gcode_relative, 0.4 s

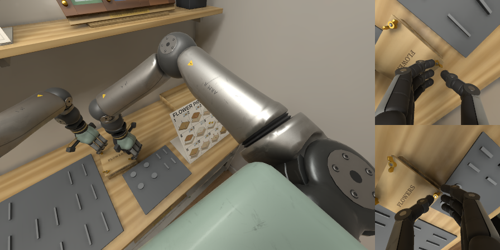R 555 -7 97, 0 0 -100, -71 -70 0, 13, tips 0 -17 145, 23 15 147, 0 14 146, -23 15 147. L 679 124 97, 0 -1 -100, 78 63 0, 12, tips 0 16 145, 23 -14 146, 0 -14 146, -23 -14 146. Base. Head -34 49. Camera 122 -44 692, 54 -37 -75, -56 -83 0

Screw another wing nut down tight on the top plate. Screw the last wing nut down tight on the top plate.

T1 G91 G1 X-3.3 Y-2.2 Z1.4 A-0.4 B-0.1 C42.5 S13.0
T2 G91 G1 X2.7 Y-1.2 Z1.2 A0.1 B0.2 C42.7 S12.5
